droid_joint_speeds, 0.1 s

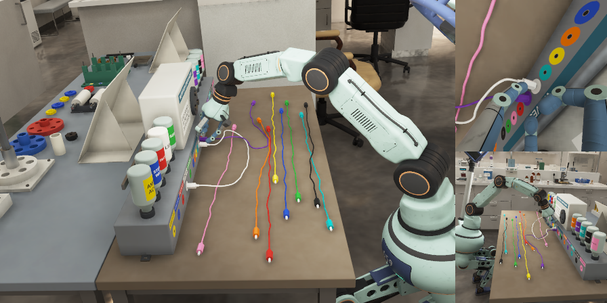R joints 55 31 67 32 54 -46, 479 -512 73, 42 -16 -89, 84 -31 45, 19, tips 0 -15 153, 16 10 108, -16 9 109. Torso joints 12. Base. Camera 725 904 767, -20 -86 -47, -96 27 -9

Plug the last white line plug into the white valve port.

[-0.01, -0.01, 0.00, -0.01, 0.00, 0.02, 0.87, 0.000, 0.017, -0.008, 0.000, 0.000, 0.000, 0.000, 0.000, 0.000, 0.000, 0.000, 0.000, 0.00]
